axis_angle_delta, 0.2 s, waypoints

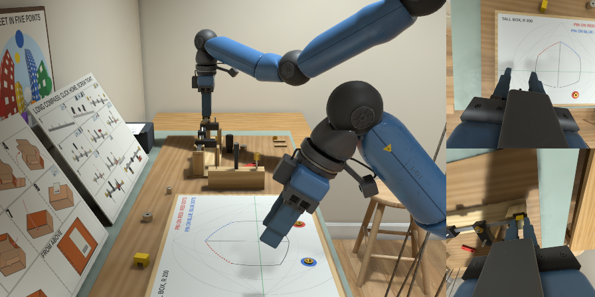R 592 -570 112, 1 0 -100, 0 -100 0, 15. L 434 244 129, 47 -6 -88, -14 -99 0, 40. Base. Camera 487 875 475, 3 -95 -32, -100 -3 -1

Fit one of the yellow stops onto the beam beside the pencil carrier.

right position: -0.1 0.0 0.0; gripper: 0.0
left position: 0.0 0.0 0.0
base: 0.0 0.0 0.0
